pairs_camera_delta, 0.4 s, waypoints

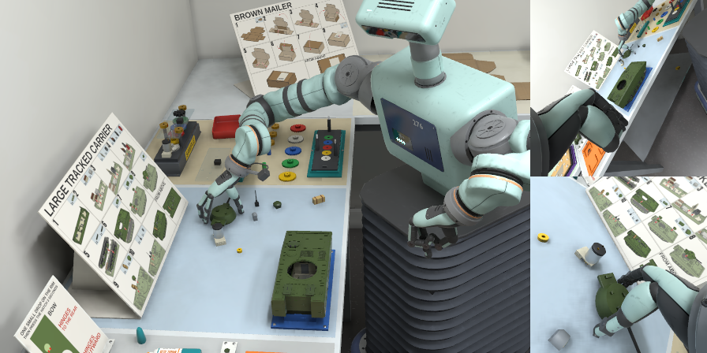R -102 93 1611, 8 85 52, -95 22 -21, 77, tips 12 -5 104, 18 85 106, 4 85 105. L 279 131 1123, 8 85 52, 88 19 -45, 0, tips 18 -37 68, 15 -41 105, 5 -37 62. Base. Camera 919, -9 -85 -52

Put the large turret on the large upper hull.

R: position x=+0 y=+0 z=+0 grip=-16 thumb thumb_x=+0 thumb_y=+9 thumb_z=+0 index index_x=+0 index_y=-7 index_z=+0 middle middle_x=+0 middle_y=-9 middle_z=+0 | L: position x=+0 y=+0 z=+0 thumb thumb_x=+0 thumb_y=+0 thumb_z=+1 index index_x=+0 index_y=+0 index_z=+0 middle middle_x=+0 middle_y=+0 middle_z=+0 | base forward=+0 left=+0 turn_left=+0.0
